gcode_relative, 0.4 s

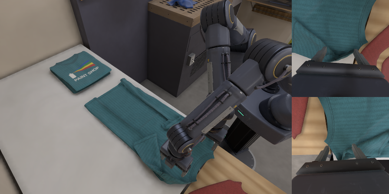R 393 105 65, -1 2 -100, 47 -88 -2, 76. L 569 147 65, -1 2 -100, -44 90 2, 89. Base. Camera 762 334 756, -24 -62 -75, -93 36 0

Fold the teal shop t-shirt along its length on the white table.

T1 G91 G1 X30.0 Y-30.3 Z31.3 A-0.3 B-0.3 C9.1 S53.3
T2 G91 G1 X21.0 Y-15.7 Z31.8 A-0.4 B-0.3 C2.1 S53.8
